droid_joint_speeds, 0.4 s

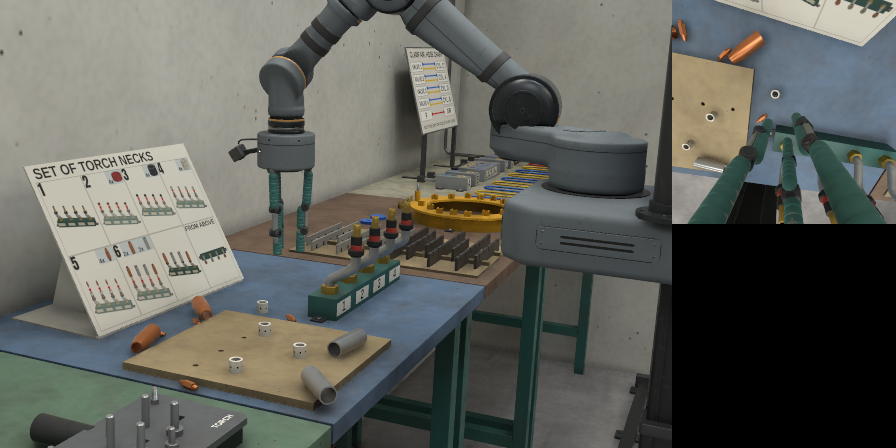R joints 34 -42 43 95 -14 50 121, 586 -38 112, -1 -1 -100, 81 -59 -1, 36. Torso joints 888. Base. Camera -125 1324 475, 40 -89 -21, -91 -42 3

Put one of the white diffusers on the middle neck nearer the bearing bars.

[-0.17, 0.12, 0.42, -0.26, 0.06, -0.21, 0.53, 0.72, 0.000, 0.000, 0.000, 0.000]
